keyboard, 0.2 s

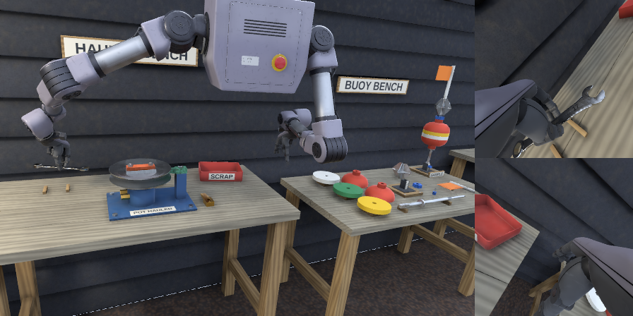R 240 437 1441, 0 100 0, -27 0 96, 96, tips 15 -12 123, 26 105 124, 5 106 125, -16 106 122, -40 102 103. L -652 476 1210, 0 100 0, -2 0 -100, 13, tips 15 -30 124, 21 -58 125, 5 -58 125, -12 -43 55, -28 -40 51. Base. Camera 580, 2 31 95, 100 -8 0

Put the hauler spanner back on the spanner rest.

L> a7 f21 s1 q8 x13
